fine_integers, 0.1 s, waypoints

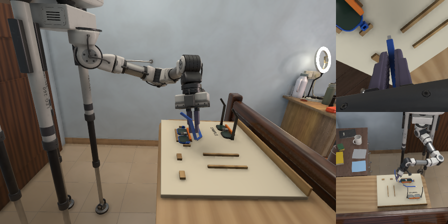R 719 -211 93, 15 -38 -91, 94 -22 25, 10. Base. Camera 677 -741 348, -9 93 -35, 99 12 6
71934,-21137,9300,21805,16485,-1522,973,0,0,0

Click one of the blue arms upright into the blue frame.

71506,-19708,9156,20331,17515,-2893,6,-48,3,2
